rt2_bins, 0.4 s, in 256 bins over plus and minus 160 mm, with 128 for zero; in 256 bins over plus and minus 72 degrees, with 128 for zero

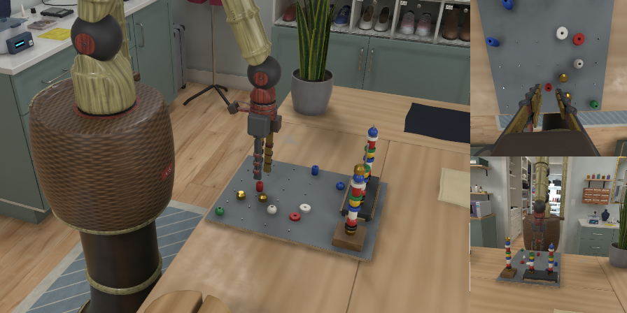R 466 37 85, -1 0 -100, -1 -100 0, 32. Base. Camera 800 -1042 833, -30 79 -53, 94 35 0

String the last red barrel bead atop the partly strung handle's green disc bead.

0 128 128 106 128 128 128 193 128 128 128
